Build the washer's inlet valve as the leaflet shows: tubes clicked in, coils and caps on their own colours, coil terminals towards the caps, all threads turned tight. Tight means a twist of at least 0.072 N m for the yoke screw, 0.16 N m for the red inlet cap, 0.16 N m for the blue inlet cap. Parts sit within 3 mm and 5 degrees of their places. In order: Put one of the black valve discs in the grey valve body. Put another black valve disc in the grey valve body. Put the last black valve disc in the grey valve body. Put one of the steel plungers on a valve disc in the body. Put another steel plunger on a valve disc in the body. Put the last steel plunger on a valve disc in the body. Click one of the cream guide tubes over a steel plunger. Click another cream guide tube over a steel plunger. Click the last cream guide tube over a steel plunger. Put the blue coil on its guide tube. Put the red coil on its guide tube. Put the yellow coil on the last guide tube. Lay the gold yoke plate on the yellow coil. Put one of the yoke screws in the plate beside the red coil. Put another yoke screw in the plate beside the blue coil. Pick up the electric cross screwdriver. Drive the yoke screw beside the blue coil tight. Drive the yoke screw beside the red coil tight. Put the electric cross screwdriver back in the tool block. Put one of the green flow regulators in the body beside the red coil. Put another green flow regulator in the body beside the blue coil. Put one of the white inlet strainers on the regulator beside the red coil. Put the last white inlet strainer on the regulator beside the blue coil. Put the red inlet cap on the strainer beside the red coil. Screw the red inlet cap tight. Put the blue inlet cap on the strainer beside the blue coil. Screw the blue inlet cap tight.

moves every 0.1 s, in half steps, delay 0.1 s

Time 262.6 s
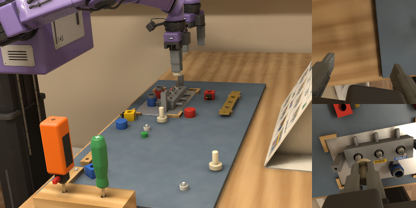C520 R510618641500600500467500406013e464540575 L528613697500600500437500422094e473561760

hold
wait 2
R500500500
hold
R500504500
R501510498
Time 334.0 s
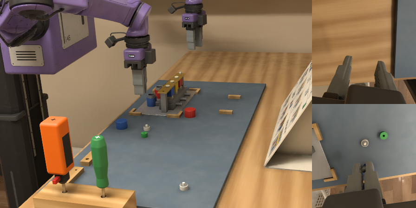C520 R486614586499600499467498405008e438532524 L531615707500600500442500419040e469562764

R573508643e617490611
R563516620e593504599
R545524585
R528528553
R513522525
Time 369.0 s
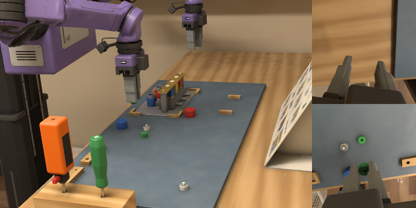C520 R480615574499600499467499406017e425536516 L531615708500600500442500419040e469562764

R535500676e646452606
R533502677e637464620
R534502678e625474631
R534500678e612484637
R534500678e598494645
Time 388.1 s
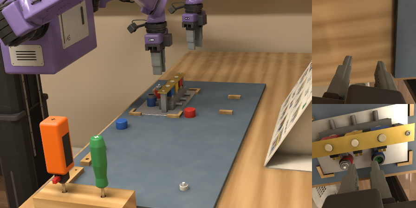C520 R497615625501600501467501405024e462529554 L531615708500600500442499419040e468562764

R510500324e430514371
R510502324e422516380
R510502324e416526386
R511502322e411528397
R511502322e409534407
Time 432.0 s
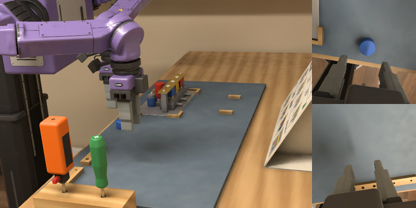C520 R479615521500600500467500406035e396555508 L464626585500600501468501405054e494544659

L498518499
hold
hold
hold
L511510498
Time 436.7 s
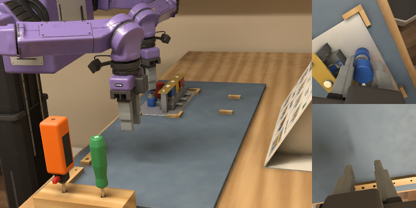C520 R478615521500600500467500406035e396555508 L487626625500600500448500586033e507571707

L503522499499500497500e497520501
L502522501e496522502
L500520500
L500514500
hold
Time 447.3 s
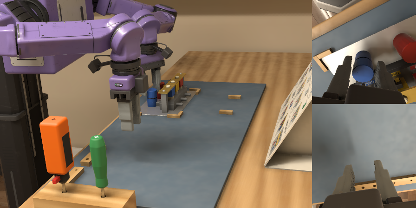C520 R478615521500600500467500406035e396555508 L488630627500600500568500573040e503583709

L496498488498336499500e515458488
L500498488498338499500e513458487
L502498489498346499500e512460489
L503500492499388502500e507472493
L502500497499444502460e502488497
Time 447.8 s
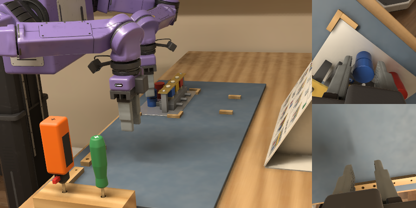C520 R478615521500600500467500406035e396555508 L487630625501600500465501594040e506575706

L499500502500524500500
L497500508500592500500e493524507
L501500510500638500500e489538510
L502500511500656500500e487544513
L505500510501662498500e487542513
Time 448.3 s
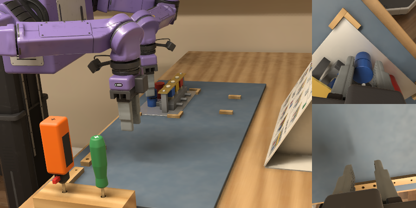C520 R478615521500600500467500406035e396555508 L487630626500600500496500600033e505579708

L508500510501664498500e486540510
L510500506501664498500e485542509
L511498505500664500500e484542506
L513498501500664500500e483542501
L513498499500656500500e484540499
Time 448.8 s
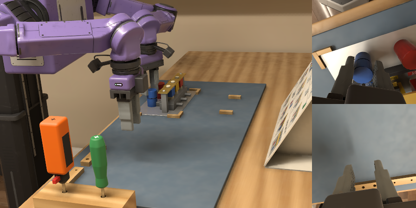C520 R478615521500600500467500406035e396555508 L488630628500600500582500557033e502585710

L511498498499616497500
L505498496498558499510
L499498494498478499507e503494499
L492500497500410500500e509478501
L489500498500364500500e514466500
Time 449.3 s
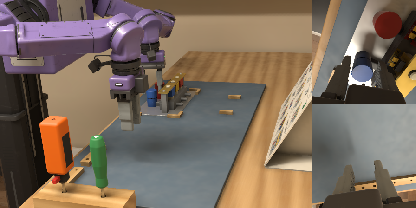C520 R478615521500600500467500406035e396555508 L489630627500600500600500500040e501589710

L489500498500344500500e517460496
L490500494498340499500e517460496
L492500490498338499500e516460494
L495498490498338499500e515458488
L498500489499338502500e514460490
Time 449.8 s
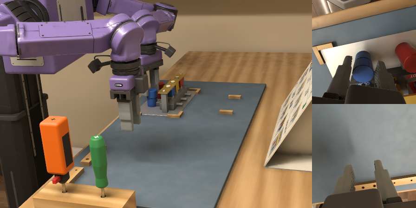C520 R479615521500600500467500406035e396555508 L487630626501600500550500587040e504581708

L500498488499338502500e513458487
L502500489499346502500e512458489
L503500492500386500500e508470491
L500500496500442500460e504484493
L499498502500524500500e498510503
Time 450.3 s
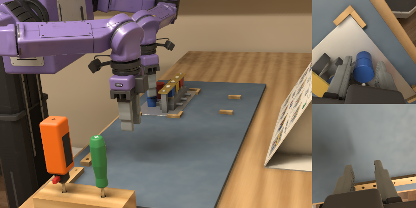C520 R479615521500600500467500406035e396555508 L487630625500600500458500591040e506575707

L497500508500592500500
L498500511500638500500e490536512
L500500512500656500500e487542513
L502500511501660498500e485546512
L506500509501662498500e485542509
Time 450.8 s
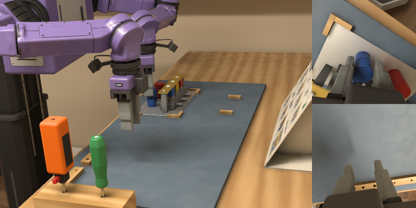C520 R478615521500600500467500406035e396555508 L487630626500600500519500598033e504581708

L509500508500662500500e485540509
L510500506500664500500e484540506
L512500503500664500500e483542504
L512498500501654498500e484540499
L510498499501612498500
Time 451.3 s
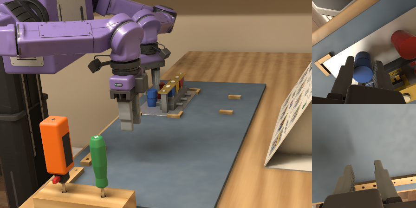C520 R478615521500600500467500406035e396555508 L488630628500600500593500537033e502587710

L507498497498564499500
hold
hold
hold
hold
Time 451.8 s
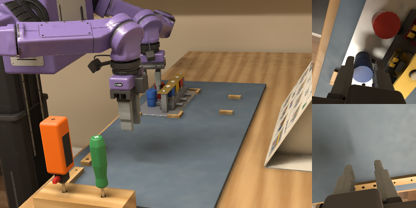C520 R478615521500600500467500406035e396555508 L489630628500600500599500487033e500591710

L498498496498450499510
L493498496498400499507e511474498
L489500495500356500500e515464498
L489500495500342500500e517462496
L490500494500338500500e516460494
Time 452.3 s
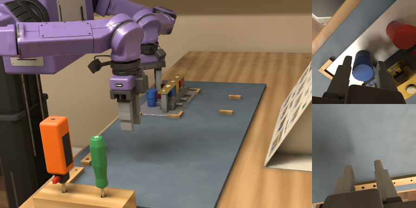C520 R479615521500600500467500406035e396555508 L488630627500600500593500537040e502588710

L491500492500338500500e517456492
L495500490500338500500e515458488
L498500489500338500500e515458488
L500498488500338500500e513460487
L502498489498346499500e511464490
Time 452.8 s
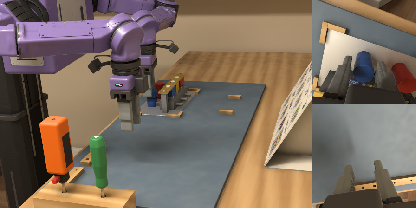C520 R478615521500600500467500406035e396555508 L487630625500600500496500600040e505578707

L503498492498386499500
L500500496500444500460
L499500502500524500500
L498500506500592500500e493524507
L499500509500638500500
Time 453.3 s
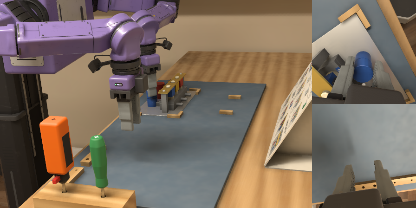C520 R478615521500600500467500406035e396555508 L487630625501600500466500594033e506575707

L501500510500658500500e487544513
L504500509500662500500e485544512
L506500509500664500500e485546509
L509500508500664500500e483544508
L511498505501664498500e483542504
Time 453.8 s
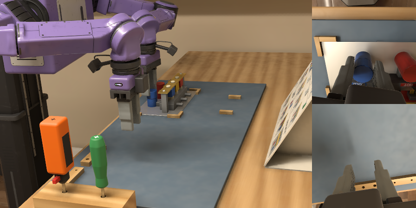C520 R478615521500600500467500406035e396555508 L487630627500600499568500574033e503584709

L512498503501664498500e483542501
L512498500501656498500e483540497
L510498499501614498500
L505498496501558498510
L498498496498476499507
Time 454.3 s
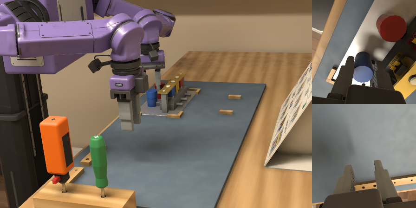C520 R479615521500600500467500406035e396555508 L489630628500600500600500494033e501590710

L493500496498410499500e510476499
L491500499498364499500e513466501
L490500496500346500500e515464495
L490500494500340500500e516462494
L491500492499338502500e515460491
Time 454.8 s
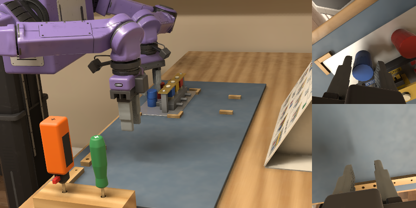C520 R479615521500600500467500406035e396555508 L488630627501600500582500557040e502586709

L495500490500338500500e516456489
L498498489500338500500e515458488
L500498488500338500500e513458487
L500498488499344502500e510462488
L501500491500386500500
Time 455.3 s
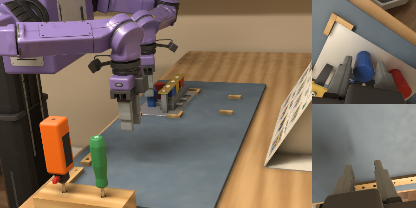C520 R479615521500600500467500406035e396555508 L487630625501600500485500599040e505578707

L500500496500444500460
L499500502500526500500e499506502
L501500506498592499500e494526510
L501500510500638500500e490536515
L502500511500658500500e488542516
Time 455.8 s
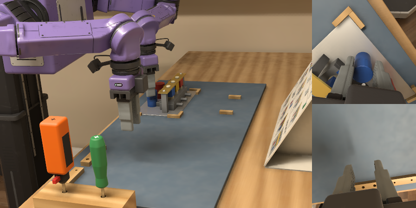C520 R478615521500600500467500406035e396555508 L487630625500600500475500597033e506575706

L505500510500664500500e486542515
L509498508500664500500e484544514
L510498506500664500500e484544511
L512498503500664500500e483544508
L514498500498666499500e482544505
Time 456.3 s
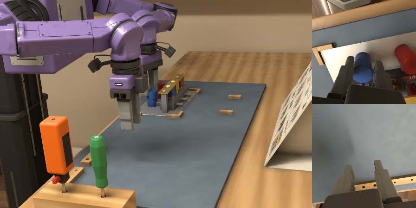C520 R478615521500600500467500406035e396555508 L487630628500600500575500566033e503584709

L514498497498658499500e483542501
L510498495498616499500
L506498494498568499500
R498502496
R499502497
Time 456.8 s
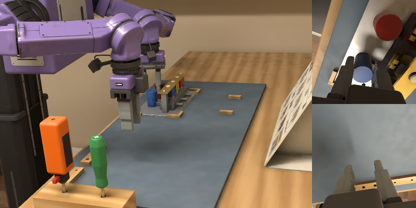C520 R479615521500600500467500406035e396555508 L489631628500600500599500489033e501590710

hold
hold
L497498493498452499510e504490500
L493498493498402499507
L490498494498358499500e514466500
L489500495498344499500e515462498
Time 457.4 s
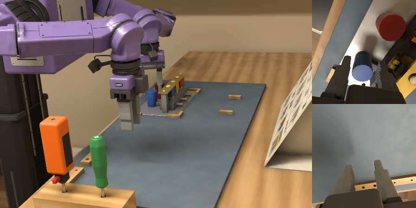C520 R478615521500600500467500406035e396555508 L489630627501600500599499517040e502587709

R499498502 L492500495497338501500e514464497
L493500493499338502500e515460491
L495500490499338502500e515458488
L496498488499338502500e514456485
L499498487500338500500e513458487
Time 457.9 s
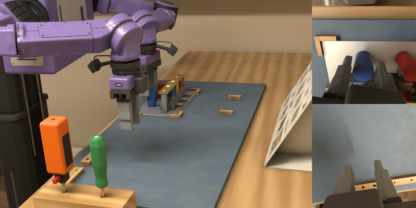C520 R478615521500600500467500406035e395555508 L487630626500600500529500596040e505579708

L502498489500346500500e511460486
L503500492500386500500e508472491
L502500497500444500460e503488495
L499500502500524500500
L497500508500592500500e493524507
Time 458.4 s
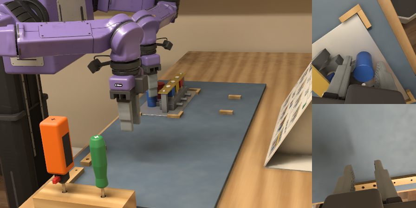C520 R478615521500600500467500406035e395555508 L487630624501600500451500587038e506574706

L499500509500638500500e490536512
L501500510500656500500e487542513
L504500509500654500500e487542513
L505498508500648500500e488536511
L507498507500634500500e487536509
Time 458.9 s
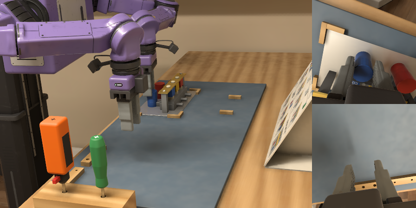C520 R478615521500600500467500406035e396555508 L487630626500600500538500592033e504582708

L507498504500622500500e489532507
L508498503500608500500e488530504
L506498502500594500500
L506498499500566500500
hold
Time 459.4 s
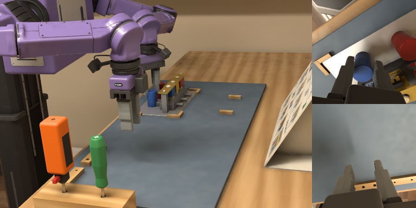C520 R478615521500600500467500406035e395555508 L488630628500600500592500539033e502587710

hold
hold
hold
L501498498500516500500
L504498498500532500500
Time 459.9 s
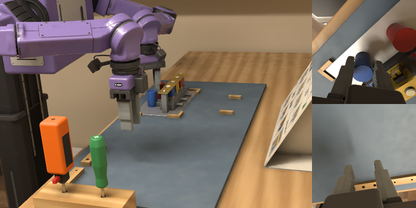C520 R478615521500600500467500406035e395555508 L489631628500600500596499528033e502587710

L504498498500544500500e494516498
L504498498500550500500
L504498498500552500500
L504498498500550500500
L502498497500536500500
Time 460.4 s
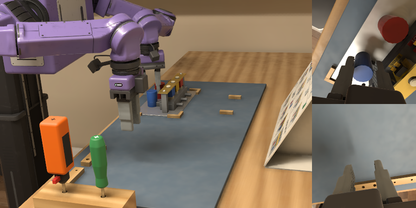C520 R478615521500600500467500406035e395555508 L489631628501600500600499500033e501589709

L501498498500522500500
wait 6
L500496500
hold
hold
L500496500500504500511
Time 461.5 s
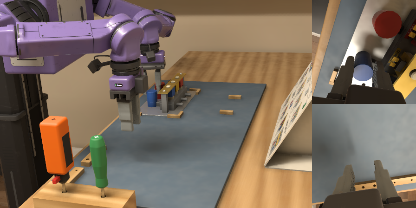C520 R478615521500600500467500406035e395555508 L489631627501600500599499489033e501590709

hold
hold
hold
L500498500
L500484500
L502462501
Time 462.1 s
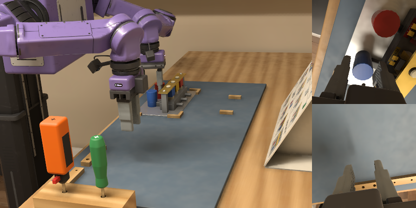C520 R478615521500600500467500406035e395555508 L489630627501600500599499487044e501589709

L508428498e520454491
L520402494500494500540
L546392484499464502540
L570396476499428502540
L595410465499398502517e522402476
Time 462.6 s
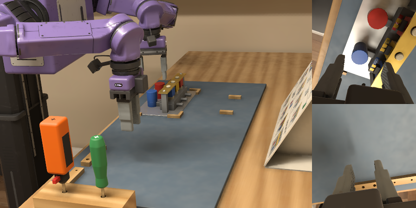C520 R478615521500600500467500406035e395555508 L492617627501600500600499491077e505580707

L611422459500386500500e516412467
L614442458500388500500e510430461
L604460462498398499500e506448461
L582480471498420499500
L557490481498444499500
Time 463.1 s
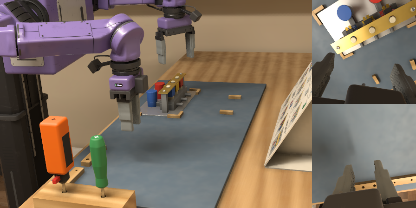C520 R478615521500600500467500406035e395555508 L514601618500600500577500564094e508562700

L532498490499468497500
hold
hold
L500500500500500500500
hold
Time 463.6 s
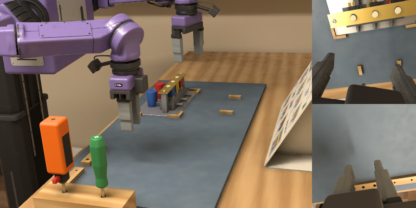C520 R478615521500600500467500406035e395555508 L520601616501600500563500578094e508560698

hold
hold
hold
hold
hold
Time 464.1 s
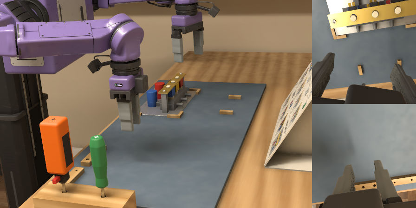C520 R478615521500600500467500406035e395555508 L520601616500600500563500578094e508560698

hold
hold
hold
hold
hold
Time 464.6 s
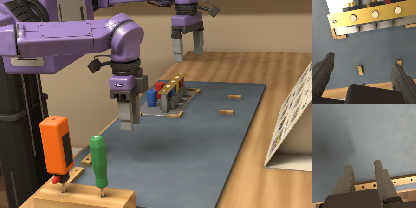C520 R478615521500600500467500406035e395555508 L520601616500600500563500578094e508560698

done
